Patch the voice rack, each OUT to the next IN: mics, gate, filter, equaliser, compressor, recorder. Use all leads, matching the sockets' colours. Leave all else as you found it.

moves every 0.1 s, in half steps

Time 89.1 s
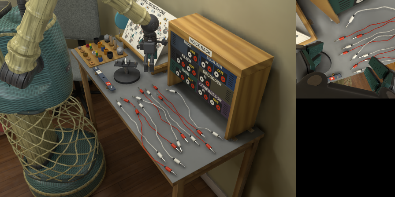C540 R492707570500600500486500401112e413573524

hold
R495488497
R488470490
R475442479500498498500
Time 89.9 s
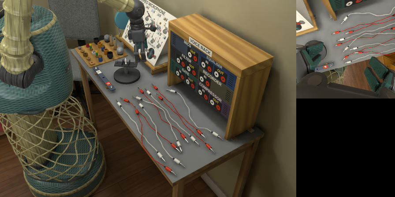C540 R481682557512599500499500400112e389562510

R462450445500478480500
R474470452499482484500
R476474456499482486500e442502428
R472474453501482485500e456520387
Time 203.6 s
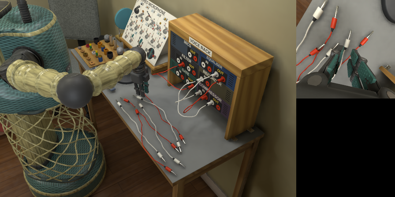C540 R481735550507599510557487582021e433643438

R503538503
R503544505e516522509
R503542505498500500500e518526508
R503534503
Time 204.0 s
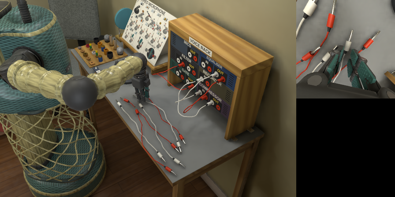C540 R482744551507599510557488582021e436648440

R501522504
R500514502
hold
R500504500
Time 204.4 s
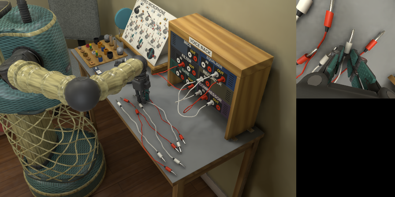C540 R482747551507599509557489582021e437649441

hold
hold
R500504502502500500479
hold
hold
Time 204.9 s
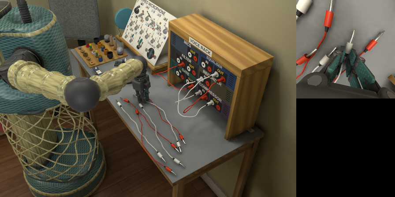C540 R482747551507599510557488582013e437649441

hold
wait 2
R500496500
R500486498
R495464487500502500500
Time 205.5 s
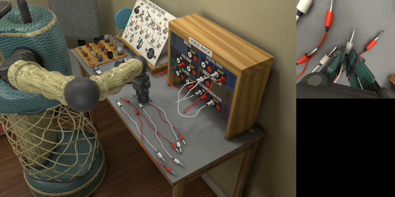C540 R482746551507599510557488581013e436648440

R488436470498504500500e461472471
R479414449498520500500e439464456
R473406430498542502500e422456449
R475400432497560505500e421446457
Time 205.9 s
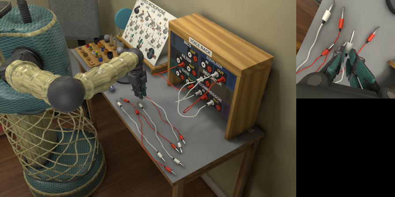C540 R478729541508599508569488571013e424641431

R481396447495570505500e436442477
R488394464495576505500e450438494
R491392475497578505500e458436505
R496390482497578505500e466436513
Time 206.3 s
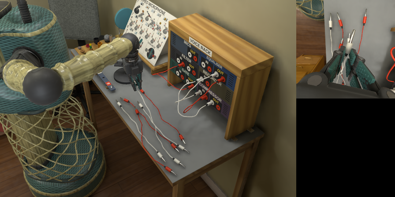C540 R475707532508600502596491525013e411628428

R502390489497578507500e472434522
R517400505499578506500e487434535
R539414520499578506500e509436551
R559440539499576504500e533442569
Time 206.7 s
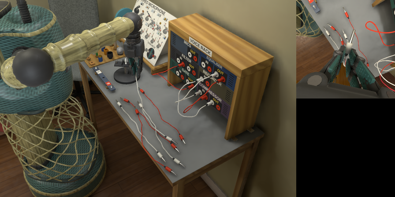C540 R478685532504600499595496468013e408614435

R573474554501576504500e552452581
R583502564503574503500e563464587
R591522571502570502500e570478591
R587538565502554500500e571496585
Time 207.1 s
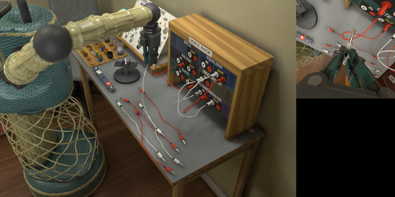C540 R493683543500600498568499427013e422606454

R577550555502530498500e565512568
R557548537502514498500
R533538520
R514520509
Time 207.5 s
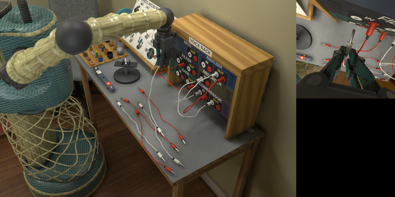C540 R508693554499600499551500414013e432609465

hold
R500502500
hold
hold
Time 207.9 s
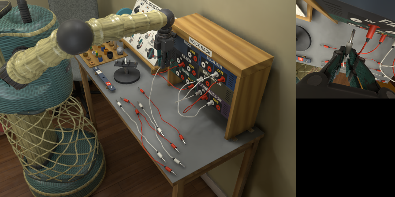C540 R509694554500600499551500414013e433609466

hold
R503498505
R508498510
R513500512
R512502510502500498500
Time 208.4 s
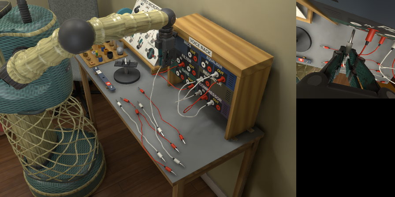C540 R510694555500600500551500414013e434609467

R512504508
R512506508
R512504510
R512500510
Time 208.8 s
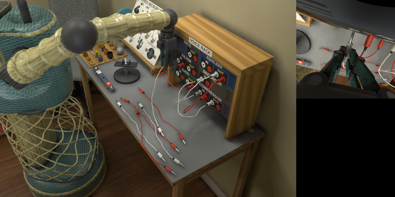C540 R513695557501600500551500414013e436610469

hold
hold
hold
R505502503506498491500e494506481
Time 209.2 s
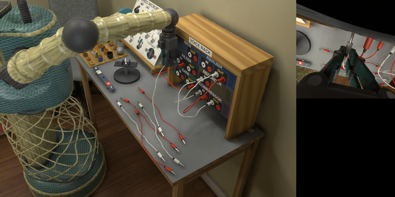C540 R514695558501600500551500414013e437610470

R509504506512498479500
R509504506517500472500
R510502508518500470500
R517500511515500474500e483506469
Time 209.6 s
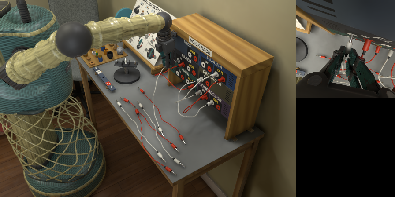C540 R515697558517598510552499414014e432611463

R526498515511500483500
R531496520
R524498515
R519498512
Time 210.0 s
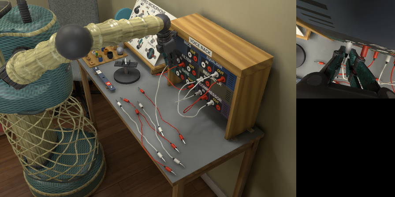C540 R518697560523596514551500414013e433612462

R519498512
hold
hold
R509498506
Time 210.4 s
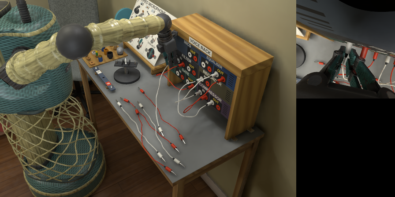C540 R519697561522597513552500414013e433612463

R502498502
hold
hold
R503498503
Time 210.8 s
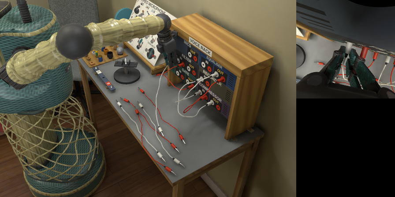C540 R519697561523596514552500414013e433611462

hold
R503498503502500498510
R500498502502500498508
R498498500500500500500
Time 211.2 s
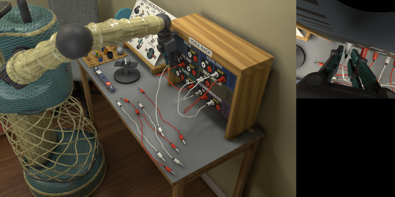C540 R519696561524596514552500414022e433611462

R493492497
R489484494
R474468485e475492479
R456452475500502500506e458484466
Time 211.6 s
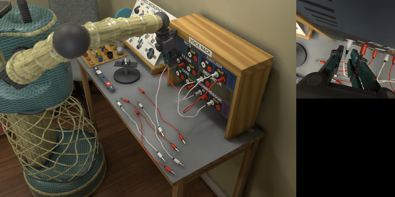C540 R516693559523596514552500414021e430610460

R431446462498512502500e436468460
R410448452495524503500e421452464
R399456450493544506500e416440479
R401468449491562508500e420434497
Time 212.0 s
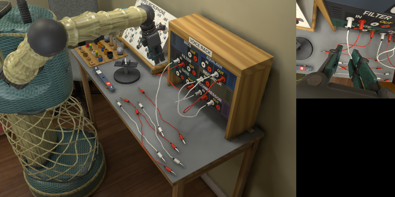C540 R498682550524597507535498406027e414601452

R422496441490570512500e436446507
R446522430491572514500e457462511
R480550426491574514500e489480517
R507568429493576514500e517494523
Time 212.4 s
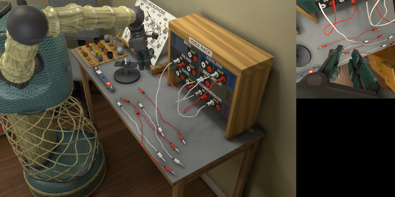C540 R486684537517598493490495401027e404592454

R527580435495576515500e538506527
R536582439497574515500e548514525
R540582438499574513500e551524518
R542580438501572512500e549532510
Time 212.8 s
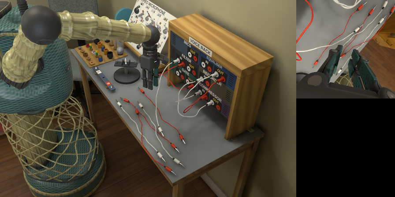C540 R492701523499599486439488421027e413595458

R543582434502570512500e547542498
R541586432504566509500e545548489
R535590435503548505500e537550482
R524588442503528503500e531550481
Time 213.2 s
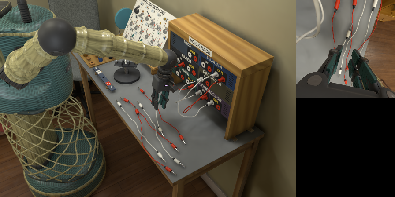C540 R502719509485599492410483460027e423606456

R511572463500514502500e521538485
R503550483
R499522496
R498506500500498498500
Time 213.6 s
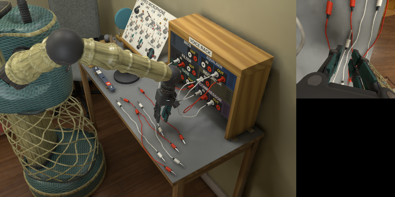C540 R504734502483598495407482469027e427612454

hold
hold
R498512500
R494524499500498500500
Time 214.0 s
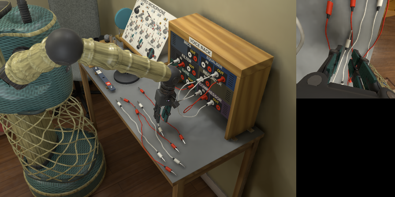C540 R504734502483598495407483468027e427612454

R492536500
R494542499500496498500e511518496
R493540497
R493532497
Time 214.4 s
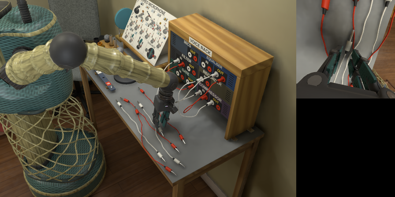C540 R502742501484599494407483466027e429615454

R494522499
R496514501
hold
hold
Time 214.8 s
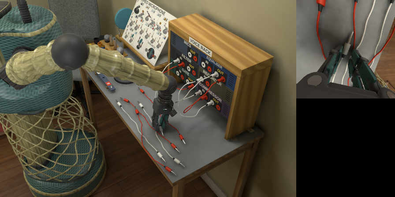C540 R501746501484599494407483466027e430616454

hold
hold
hold
R500502500500500500473
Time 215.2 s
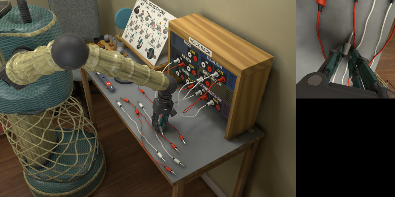C540 R501746501484599494407483466027e430616454

hold
hold
hold
hold
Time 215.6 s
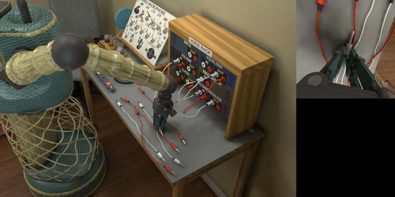C540 R501746501484599494407483466013e430616454

R498494498
R493484497
R485454499500496500500e470478486
R477422505500490500500e454462483
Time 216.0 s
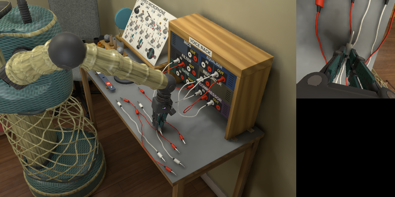C540 R500744500484599494407483466013e427614453

R473400516503470495500e441454480
R473394528504448491500e435458475
R477398536506432491500e438472470
R483406536508426490500e444486465
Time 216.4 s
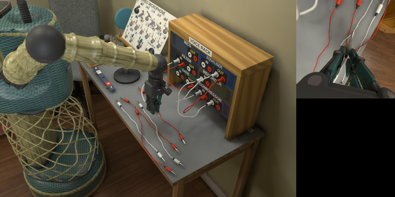C540 R495723504492599493420489441013e414605447

R487412535510424492500e451498461
R491416535513424493500e461508459
R507426542515426495500e481518467
R523440550516426497500e508526482
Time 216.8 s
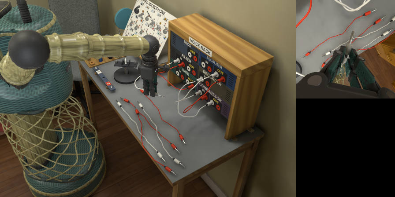C540 R493702513502600500471501404013e405606440

R542470554516426499500e538540496
R559504555516424499500e562552505
R572536550515426501500e583566515
R579556547515430503500e593574525
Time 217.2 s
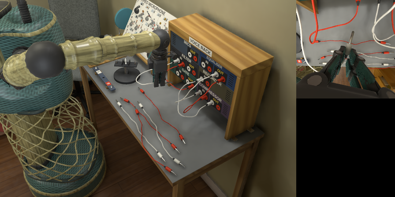C540 R504700525498599511527511404013e418616441

R577564547511448504500e589566534
R571562546506470501500e579550545
R551544538504488499500
R528528525
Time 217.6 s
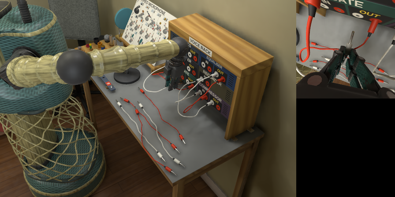C540 R519712534492598516551518416013e434627449

R512512510
hold
R500502502
hold
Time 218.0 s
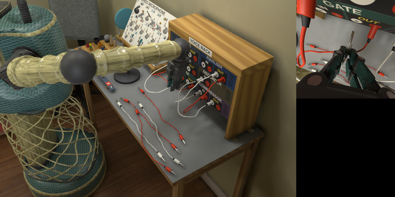C540 R520714535493598516551518416013e435628451

hold
hold
hold
R507502505503500493500
R512504510506502489500
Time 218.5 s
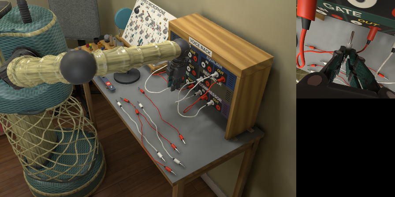C540 R521714536496598517551517416013e435628450

R514502509506502489500
R514502509505502493500
R512506510503502495500
R513508512502500498500
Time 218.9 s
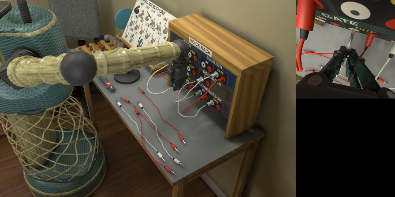C540 R524715538501598520551517416013e435629450

R512504510
R512498508
R509498506
hold
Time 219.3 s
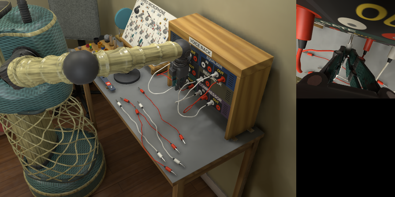C540 R526715539501598521551517416013e437629452

hold
hold
hold
R507502505506502489500e492510483
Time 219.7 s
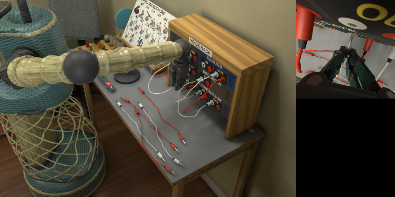C540 R526715539501598521551517416013e437629452

R514506509512504479500
R517504511515504474500
R521500514515504476500
R528498517511504483500
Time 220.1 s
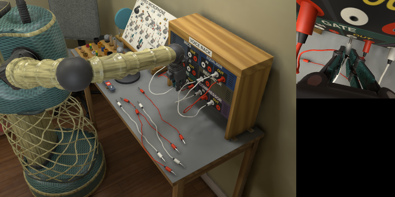C540 R528716540516594529552517416014e433632446

R536498523
R526498519
R523498513
R519498510
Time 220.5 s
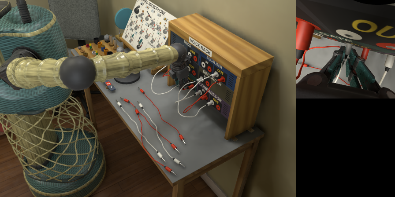C540 R531717542517594530551517416013e435632448

hold
R509498506
R504500501
R502498502
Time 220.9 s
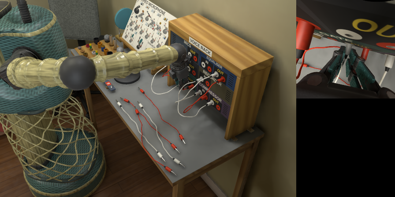C540 R531717542517594530551517416013e435632447

hold
hold
R503498503500500498510
R500498502500500500508
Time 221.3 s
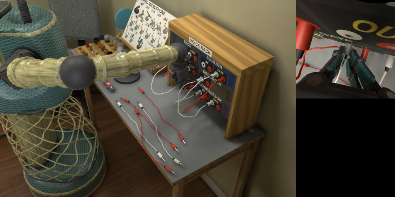C540 R531716542517594529551517416021e435631448

R498490498
R494478491e489498488
R488450482e478488482
R480424474500500500506e462476475
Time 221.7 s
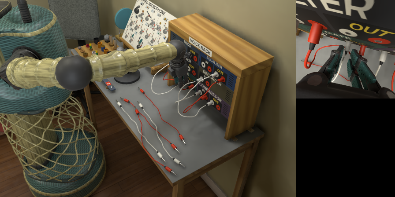C540 R529709539517594530551517416021e432630445

R463406459e444466465
R442404449498502500500e427464454
R420422441496512501500e413464447
R402450435495522503500e403466445
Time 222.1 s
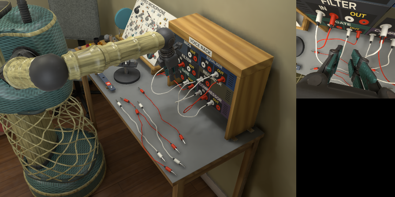C540 R515691528519594527546516413027e417623436

R402482425491534508500e403472449
R414506414490542510500e410482454
R440528402490548510500e429492462
R467542392490550512500e447500470
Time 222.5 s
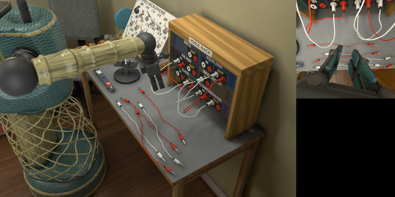C540 R499693508521597515515512402027e398619425

R489552390491550514500e469506480
R504556391491550514500e483510485
R510556392493550514500e492512490
R511558389495552513500e498514492
